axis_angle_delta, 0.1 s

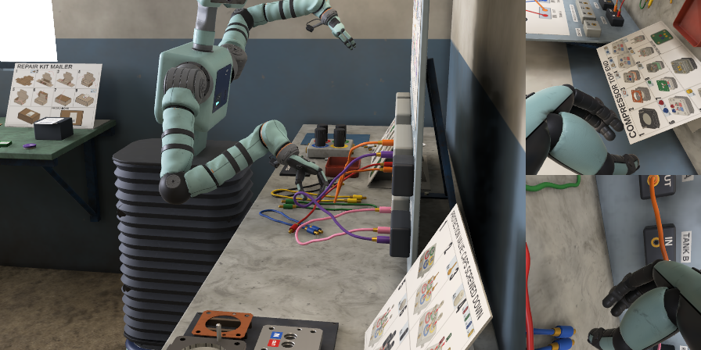R 441 -379 83, 16 -55 -82, 99 14 10, 24, tips 13 21 104, 18 58 105, 3 58 105. L 474 460 387, 58 21 -79, -34 94 0, 27, tips 13 -19 104, 18 -59 105, 3 -59 105. Base. Camera 656 -2154 659, -18 94 -28, 98 19 -2

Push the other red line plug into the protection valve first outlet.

right position: -2.8 -2.9 -1.3; rotation: 0.07 -0.02 -1.00 14.0; gripper: 2.5; thumb: -0.1 0.0 0.0; index: 0.0 0.0 0.0; middle: 0.0 0.1 0.0
left position: 0.0 0.0 0.0; gripper: 2.7; thumb: 0.0 0.1 0.0; index: 0.0 0.0 0.0; middle: 0.0 0.0 0.0
base: 0.0 0.0 0.0
